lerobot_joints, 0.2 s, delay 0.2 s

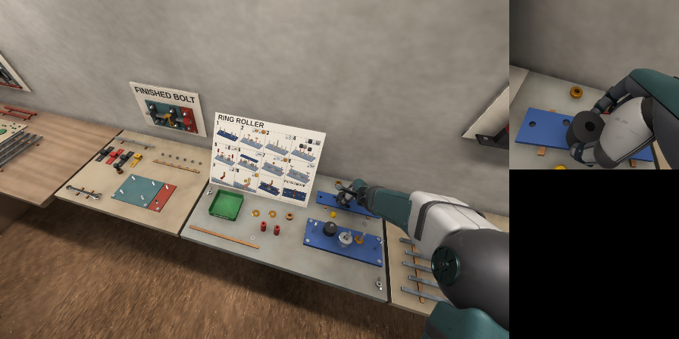R joints -51 45 94 1 28, 459 531 89, -14 28 -95, 88 47 0, 24, tips 15 19 124, 16 73 126, 7 44 64. Torso joints 625. Base. Head 66 49. Camera -28 245 773, 27 60 -76, 91 -41 0
{"j1.pos": -50.6, "j2.pos": 44.6, "j3.pos": 94.0, "j4.pos": 0.5, "j5.pos": 28.3, "grip.pos": 25, "thumb_x.pos": 15.1, "thumb_y.pos": 19.2, "thumb_z.pos": 124.2, "index_x.pos": 15.6, "index_y.pos": 72.6, "index_z.pos": 125.6, "middle_x.pos": 6.6, "middle_y.pos": 44.3, "middle_z.pos": 63.6, "t1.pos": 624.7, "forward.pos": 0.0, "left.pos": 0.0, "turn_left.pos": 0.0, "pan.pos": 65.9, "tilt.pos": 49.0}

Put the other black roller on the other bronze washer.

{"j1.pos": -45.6, "j2.pos": 31.2, "j3.pos": 113.0, "j4.pos": -4.7, "j5.pos": 28.3, "grip.pos": 10, "thumb_x.pos": 16.2, "thumb_y.pos": 32.7, "thumb_z.pos": 121.8, "index_x.pos": 16.7, "index_y.pos": 59.5, "index_z.pos": 123.0, "middle_x.pos": 6.6, "middle_y.pos": 44.8, "middle_z.pos": 63.5, "t1.pos": 624.8, "forward.pos": 0.3, "left.pos": 0.0, "turn_left.pos": 0.0, "pan.pos": 65.7, "tilt.pos": 49.0}
